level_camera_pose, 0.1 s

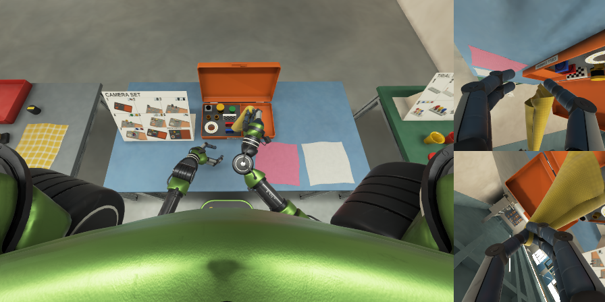R 106 603 405, 6 35 94, -52 81 -27, 0, tips 0 -4 146, 12 4 147, -12 6 148. L -51 819 309, 68 64 36, -47 0 88, 46, tips 0 32 145, 12 -31 147, -12 -31 147. Base. Head 0 69. Camera 953, 0 93 36, 100 0 0
R526651351506535594448581473000t500500500i500500500m500500500 L487705327568564536453500588046t500500500i500500500m500500500 B500500500 E500500

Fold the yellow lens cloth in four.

Rt500514493i500489494m500486494 L488704328568563537453500588046 E500499
